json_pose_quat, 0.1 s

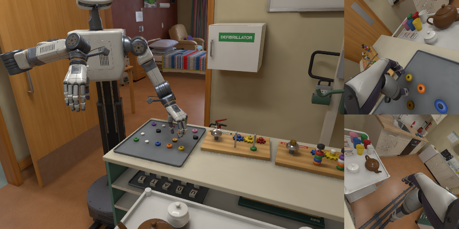R 625 21 329, 0 0 -100, 100 0 0, 96, tips 15 -12 123, 21 106 124, 4 106 125, -13 107 122, -28 104 102. L 458 385 86, 0 0 -100, -81 -59 -1, 40, tips 15 -19 124, 24 -74 125, 7 -74 125, -10 -40 66, -21 -39 60. Base. Camera 1531 250 640, -92 10 -39, 12 99 -2
{"right": {"position": [0.625, 0.021, 0.329], "rotation": [0.000, 0.707, 0.707, 0.000], "gripper": 0.096, "thumb": [0.015, -0.012, 0.123], "index": [0.021, 0.106, 0.124], "middle": [0.004, 0.106, 0.125], "ring": [-0.013, 0.107, 0.122], "little": [-0.028, 0.104, 0.102]}, "left": {"position": [0.458, 0.385, 0.086], "rotation": [0.003, -0.891, 0.453, -0.001], "gripper": 0.040, "thumb": [0.015, -0.019, 0.124], "index": [0.024, -0.074, 0.125], "middle": [0.007, -0.074, 0.125], "ring": [-0.010, -0.040, 0.066], "little": [-0.021, -0.039, 0.060]}, "base": [0.000, 0.000, 0.000]}

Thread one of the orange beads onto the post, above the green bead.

{"left": {"position": [0.448, 0.352, 0.061], "rotation": [-0.001, -0.885, 0.465, 0.001], "middle": [0.006, -0.075, 0.125], "ring": [-0.010, -0.040, 0.065]}}
